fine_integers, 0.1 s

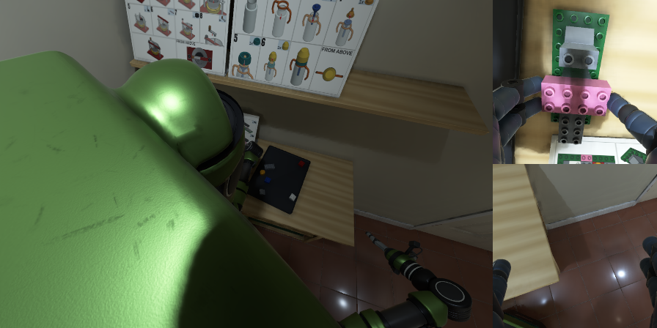R 598 -201 1054, 62 19 -76, 43 -89 13, 126, tips 0 -75 146, 12 74 147, -12 74 147. L 303 500 915, 0 1 -100, -63 78 1, 59, tips 0 39 145, 12 -38 146, -12 -38 146. Base. Head 58 59. Camera 68 58 1805, 27 44 -86, 85 -53 0
59753,-20078,105408,-28282,-7098,-10713,12610,0,-7487,14558,1151,7365,14673,-1152,7365,14673,30265,49974,91492,-10518,29546,116,5933,0,3884,14450,1151,-3760,14597,-1152,-3759,14609,0,0,0,10169,10335

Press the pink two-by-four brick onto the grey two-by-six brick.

59773,-20074,105416,-28274,-7093,-10716,12610,0,-7483,14560,1151,7360,14675,-1151,7360,14675,30292,49936,91382,-10512,29551,126,6260,0,4084,14450,1151,-4060,14597,-1151,-4059,14609,12,-1,-3,10163,10335
